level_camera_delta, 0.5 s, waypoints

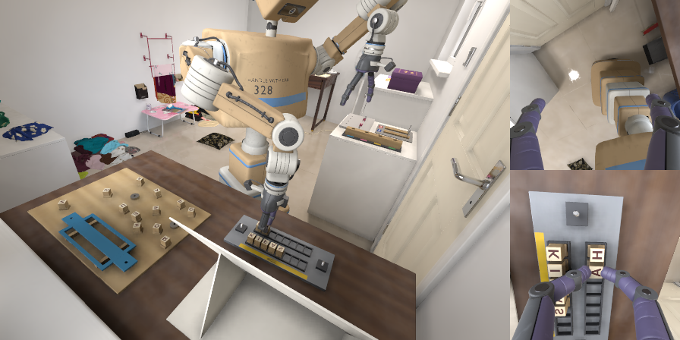R 86 507 495, -2 100 7, 46 -5 89, 11, tips 0 -13 145, 0 15 146. L 384 202 835, 0 100 0, -84 0 -54, 126, tips 0 75 146, 0 -74 147. Base. Camera 1292, 5 54 84, 100 -10 0

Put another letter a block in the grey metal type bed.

R500504500500500500489t500521489i500465479 L500500500 B500500500
